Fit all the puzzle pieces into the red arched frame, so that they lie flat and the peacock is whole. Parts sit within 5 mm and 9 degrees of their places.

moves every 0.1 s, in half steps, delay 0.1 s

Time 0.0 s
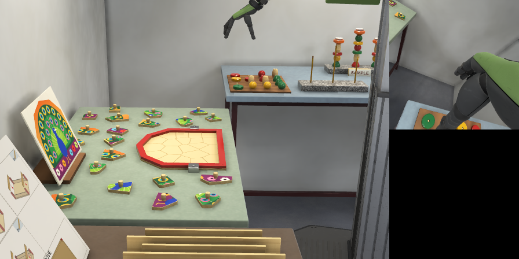C520 R549594806500600500403500523096t515488623i521606624m504606625r487607622e614485809

hold
R500494500e500494500
R500480500e500480500
R500466500e500468500
R500462498e500464500
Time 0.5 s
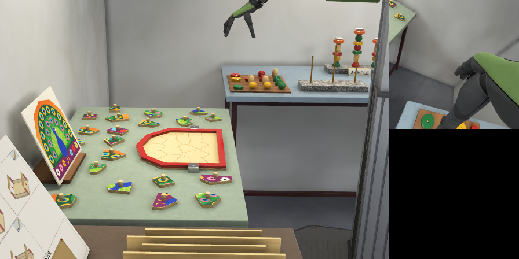C520 R549591806500600500403500523096t515488623i521606624m504606625r487607622e613483809

R500472498e500474500
hold
hold
hold
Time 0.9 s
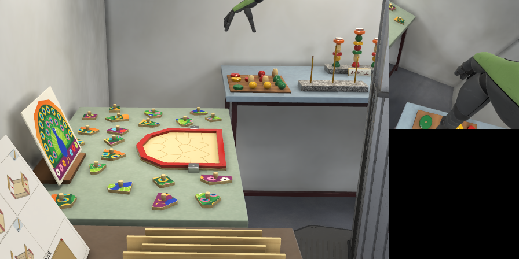C520 R550586806500600500403500523096t515488623i521606624m504606625r487607622e614477809

hold
hold
B500500501
B500500507
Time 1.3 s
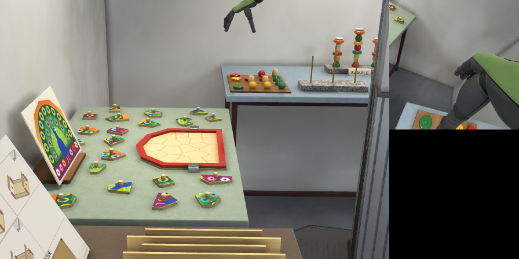C520 R549586806500600500403500523096t515488623i521606624m504606625r487607622e613478809

B500500518
B500500530
B500500541
R497498497 B500500551
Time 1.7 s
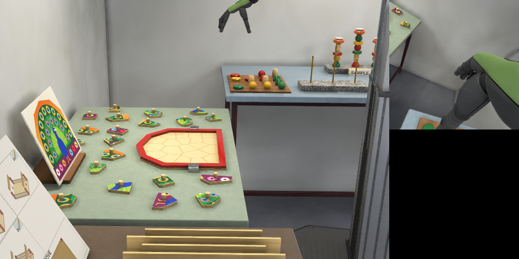C520 R542586800500600500401500517096t515488623i521606624m504606625r487607622e608478808

B500500559
B500500566
R499500497 B500500572
B500500576
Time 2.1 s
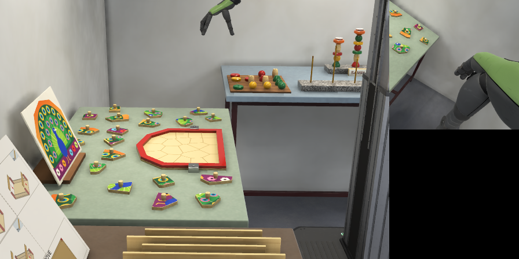C520 R522586780500600500400500499096t515488623i521606624m504606625r487607622e587477800

B500500579
B500500579
B500500578
B500500576
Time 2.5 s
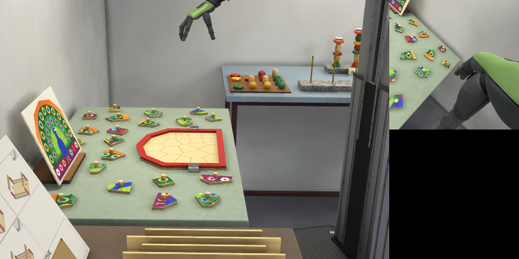C520 R503586749500600500403500475096t515488623i521606624m504606625r487607622e561477784

B500500571
B500500565
B500500558
B500500549
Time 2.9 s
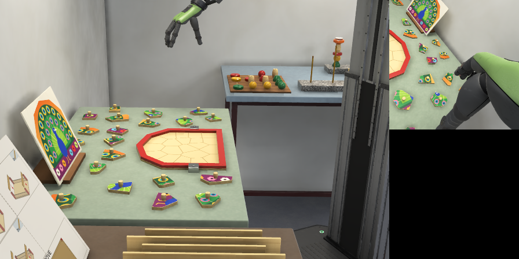C520 R492586719500600500410500456096t515488623i521606624m504606625r487607622e541477765

B500500539
R502500503 B500500529
B500500517
R500500504 B501500507
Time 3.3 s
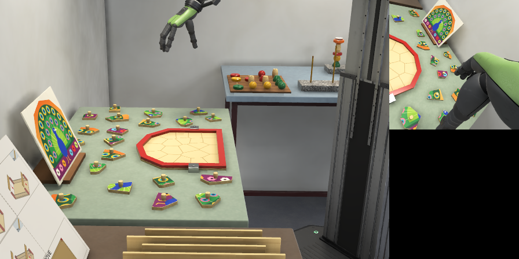C520 R489587703500600500416500446096t515488623i521606624m504606625r487607622e532477752

B507500506
B518500512
B530501521
R492504490 B540501529
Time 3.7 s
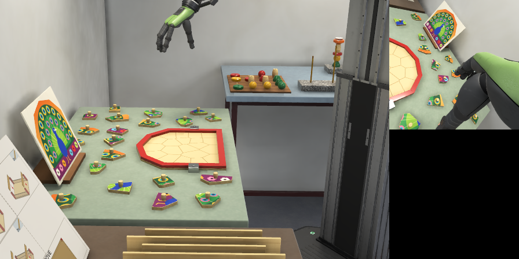C520 R485586697499600499417499444096t515488623i521606624m504606625r487607622e527478748

R492504489 B549502535
B557502541
B563503545
B566503547
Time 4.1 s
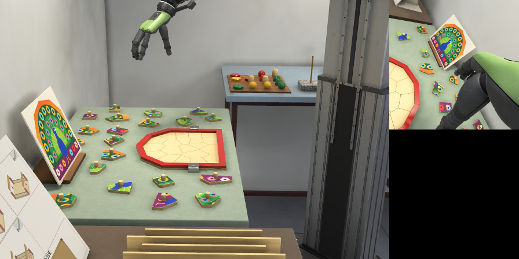C520 R466586666500600500424500435096t515488623i521606624m504606625r487607622e504478723

R499500496 B566503546
B564503545
B559502543
B554502538
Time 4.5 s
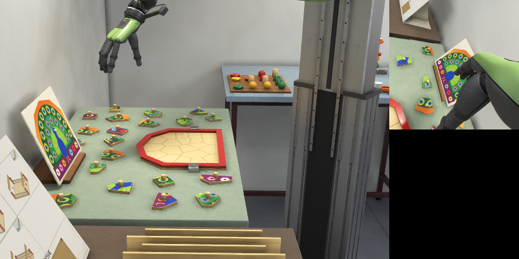C520 R447587624500600500434500425096t515488623i521606624m504606625r487607622e478477687

B546502533
B536501526
B524501516
B512500508
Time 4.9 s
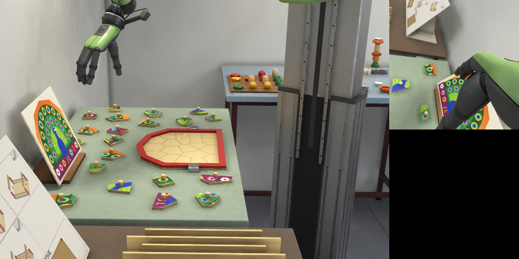C520 R438587595500600500441500419096t515488623i521606624m504606625r487607622e462477658

R505496509
hold
hold
hold
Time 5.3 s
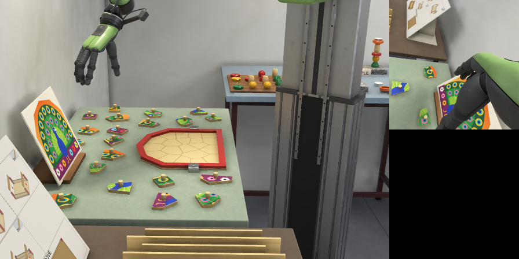C520 R439586594500600500442500419096t515488623i521606624m504606625r487607622e460478654

hold
hold
hold
hold
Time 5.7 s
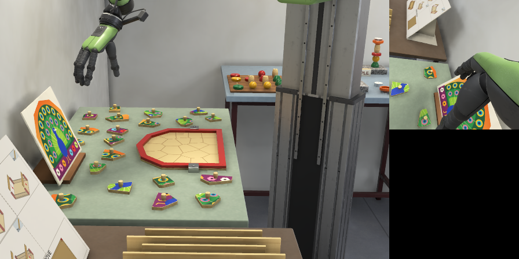C520 R438587593500600500442500419096t515488623i521606624m504606625r487607622e460478654

hold
hold
E491500
E468502
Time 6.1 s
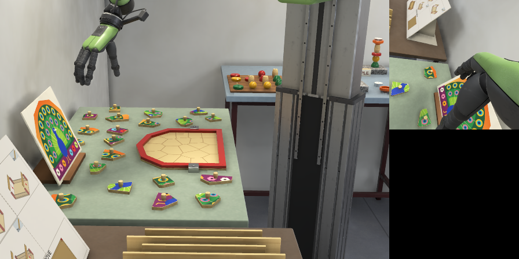C520 R438586593500600500442500419096t515488623i521606624m504606625r487607622e460478654

E435503
E402505
E376506
E363507
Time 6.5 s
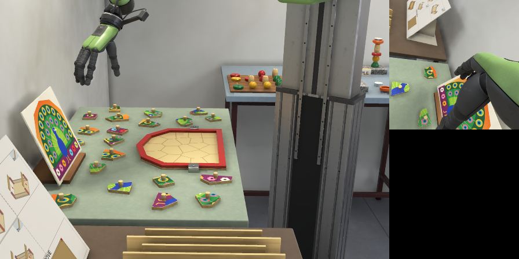C520 R438586594500600500442500419096t515488623i521606624m504606625r487607622e460478654

E363506
E378506
E405504
E441503
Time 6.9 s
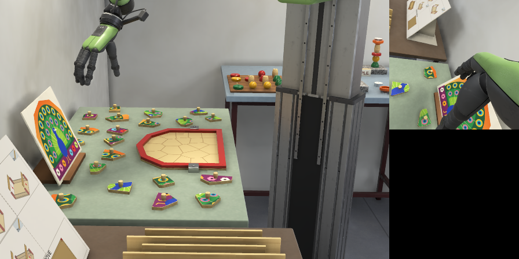C520 R438586594500600500442500419096t515488623i521606624m504606625r487607622e460478654

hold
hold
hold
hold
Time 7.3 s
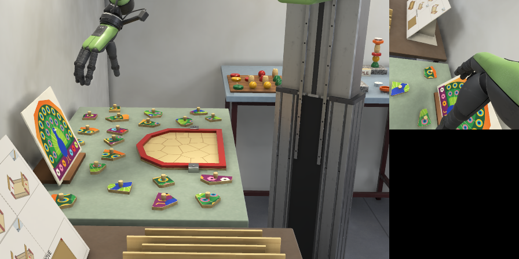C520 R438586594500600500442500419096t515488623i521606624m504606625r487607622e460478654

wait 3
Rr500499500
Ri501500500m501500500r500482501
Ri502500500r501452490
Rm502500500r502437461
Ri502500500r502456449
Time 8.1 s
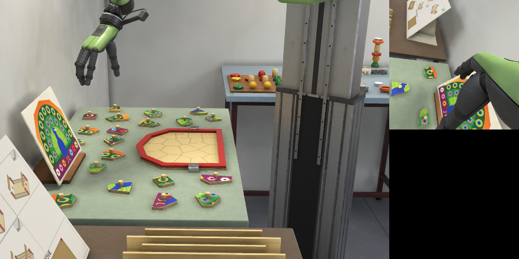C520 R438586594500600500442500419096t515488623i522605624m505606625r488585622e460478654

Rr502482461
Rr501498480
Rr500500492
Rt500503501i500494501m500497500
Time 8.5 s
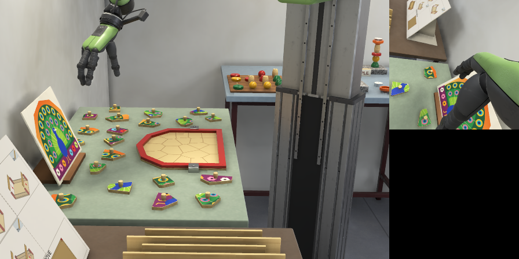C520 R438586594500600500442500419096t515488623i524605624m506606625r490540571e460478654

R500500504498502499500t500511501i500485501m500488500r500500498
R498500508496506500500t500511501i500486501m500488500
R498502523488516501500t500512500i500489500m500488500
R500504538481526502500t500511500i500489500m500488500
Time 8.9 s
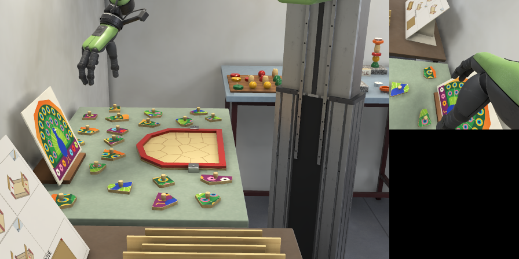C520 R438587594500600498440499420082t515497625i524592626m506597625r490540566e460479656

R503508547475538502500t500513500i500489500m500488500
R502512549471548502500t500514500i500489500m500488500
R503516546471554502500t500512500i500489500m500488500
R503520537471560500500t500510500i500495500m500490500
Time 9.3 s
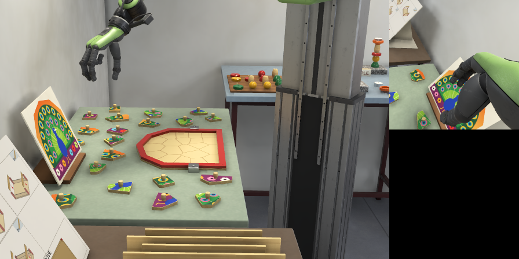C520 R438588603496598481421485440054t515511624i524579626m506582625r490540566e466494680

R502524529477562498500t500502500i500496500m500495500
R502530525480562495500t500502500m500497500
R501536522484564491500i500497500
R500540520486564487500t501511498i499493498m500494498r500500498
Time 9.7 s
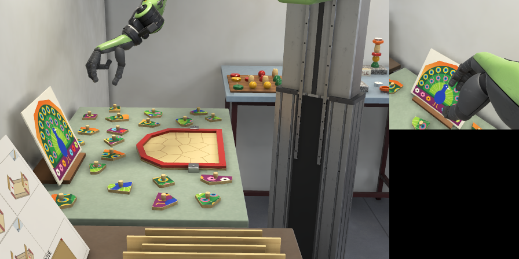C520 R438593610485594468403479484039t515519624i524573626m506573625r490540566e483525697

R499542517490564484500t500502500i500499500m500499500r500501500
R499546517491564481500i500502500r500500501
R500548515494564480500r500500501
R502550514495564478500
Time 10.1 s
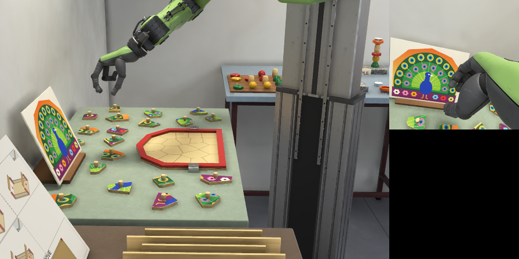C520 R438602614481593468406492532032t515523624i524570625m506571625r490541566e497551690

R504552511497562477500
R502552510499562478500
R500550509501564478500
R501550507503564479500
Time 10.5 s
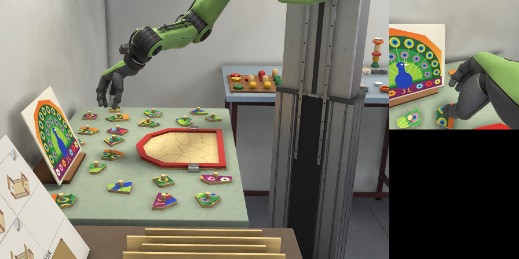C520 R439614616483595474431508572035t515522624i524572625m506571625r490540566e502565675

R499550506504564482500
R498548505504564486500
R496546505505566489500
R496544505509566491500
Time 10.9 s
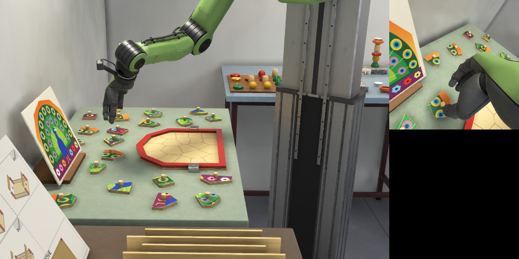C520 R439625617486598483474513596035t515522624i524572625m506571625r490540566e501570657

R498542505510564493500
R500542504512562499500
R504538506511554501500
R505530502508542502500
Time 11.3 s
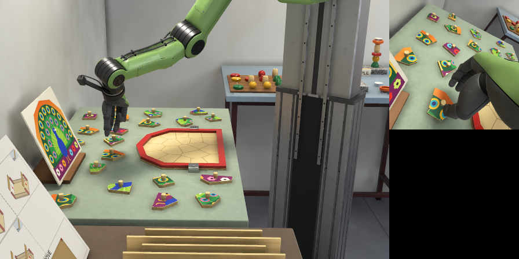C520 R438635619485599496522507597035t515522624i524572625m506571625r490540566e496568639

R505518502506526501500
R504508502504514502500
hold
hold
